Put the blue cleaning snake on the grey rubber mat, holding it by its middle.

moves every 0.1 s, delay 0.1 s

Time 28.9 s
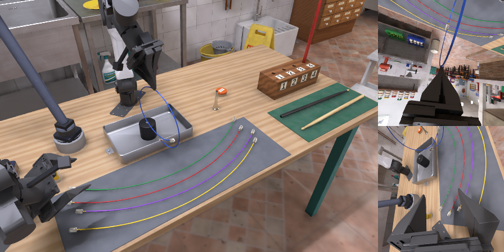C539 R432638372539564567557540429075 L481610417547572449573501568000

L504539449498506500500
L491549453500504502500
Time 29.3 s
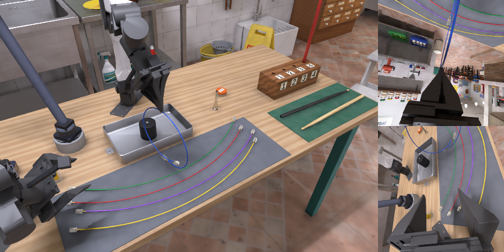C539 R432638372539564567557540429075 L483621405544572446576502565000

L465565461505500506500
L467565465505499506500
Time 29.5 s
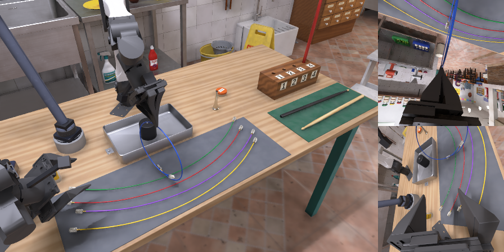C539 R432638372539564567557540429075 L477630399540575448578502562000

L471566469505497506500
L474568473506497505500
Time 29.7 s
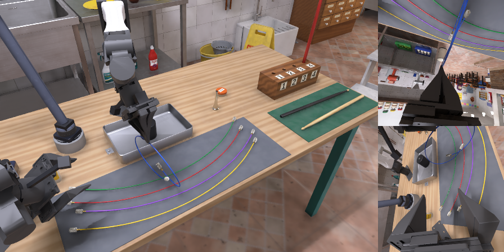C539 R432638372539564567557540429075 L472638394537578449579502561000

L477570477506497505500
L480571480506497505500
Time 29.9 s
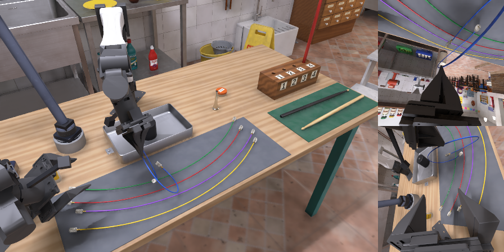C539 R432638372539564567557540429075 L468647390535580452579503562000

L484570483505497504500
L489563485503497503500
